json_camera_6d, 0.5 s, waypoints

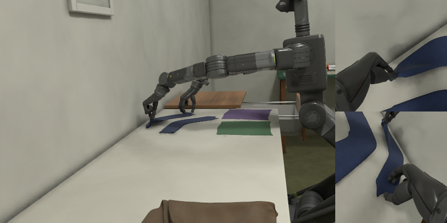R 124 -3 1969, 7 98 21, -94 14 -32, 35, tips 15 22 124, 24 72 126, 6 72 125, -10 40 66, -21 39 59. L -81 31 1739, 7 98 21, 96 -1 -29, 0, tips 15 -42 126, 17 -54 126, 6 -45 63, -10 -43 56, -22 -42 51. Base. Camera 1227, -7 -97 -21
{"right": {"position": [0.124, -0.003, 1.969], "rotation": [0.336, 0.176, -0.925, -0.939, 0.135, -0.316], "gripper": 0.035, "thumb": [0.015, 0.022, 0.124], "index": [0.024, 0.072, 0.126], "middle": [0.006, 0.072, 0.125], "ring": [-0.010, 0.040, 0.066], "little": [-0.021, 0.039, 0.059]}, "left": {"position": [-0.081, 0.031, 1.739], "rotation": [0.279, -0.221, 0.934, 0.957, -0.010, -0.288], "gripper": 0.000, "thumb": [0.015, -0.042, 0.126], "index": [0.017, -0.054, 0.126], "middle": [0.006, -0.045, 0.063], "ring": [-0.010, -0.043, 0.056], "little": [-0.022, -0.042, 0.051]}, "base": [0.000, 0.000, 0.000]}

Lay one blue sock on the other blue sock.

{"right": {"position": [0.124, 0.003, 1.970], "rotation": [0.336, 0.176, -0.925, -0.939, 0.135, -0.316], "gripper": 0.036, "thumb": [0.015, 0.021, 0.124], "index": [0.024, 0.072, 0.126], "middle": [0.006, 0.072, 0.125], "ring": [-0.010, 0.041, 0.066], "little": [-0.021, 0.039, 0.059]}, "left": {"position": [-0.081, 0.030, 1.739], "rotation": [0.279, -0.221, 0.935, 0.958, -0.010, -0.288], "gripper": 0.000, "thumb": [0.020, -0.084, 0.105], "index": [0.024, -0.017, 0.105], "middle": [0.006, -0.045, 0.063], "ring": [-0.010, -0.043, 0.055], "little": [-0.022, -0.042, 0.051]}, "base": [0.000, 0.000, 0.000]}
